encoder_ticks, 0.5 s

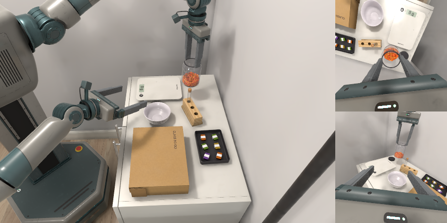R joints 71 6 -86 110 -127 29 20, 432 325 167, -4 94 -34, 100 4 0, 125. L joints -15 114 4 93 113 -78 76, 483 633 202, -1 -1 -100, -95 33 0, 65. Torso joints 648. Camera 988 -70 765, -48 51 -71, 74 68 0
2851,2120,1066,3299,605,2382,2274,125,1875,3345,2096,3108,3339,1166,2908,65,648

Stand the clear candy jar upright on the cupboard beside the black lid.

2901,2248,1059,3407,676,2354,2254,125,1671,3347,2174,2939,3364,1232,2766,55,648
